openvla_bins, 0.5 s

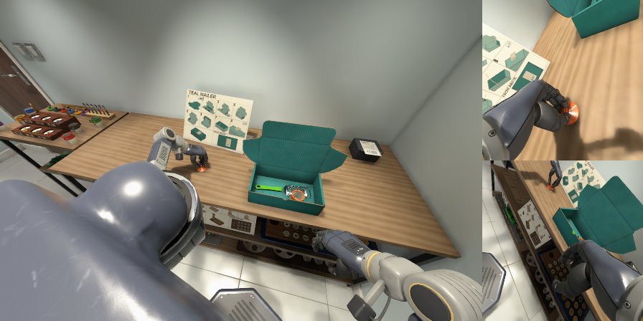R 229 268 439, 0 71 70, -36 -66 66, 40, tips 15 20 124, 21 75 125, 4 74 125, -13 75 121, -27 77 110. L -208 24 840, 0 71 71, -89 32 -32, 6, tips 15 -34 124, 21 -57 125, 4 -53 126, -12 -50 121, -27 -52 110. Base. Head 43 45. Camera 640, 0 -71 -70

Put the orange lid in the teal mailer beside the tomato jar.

128 128 128 128 128 128 106 128 128 128 128 128 128 128 128 128 128 128 128 128 128 128 133 80 76 128 130 130 0 128 128 128 128 128 128 128 128 128 128 128 128 128 128 128 128 128 128 128 128
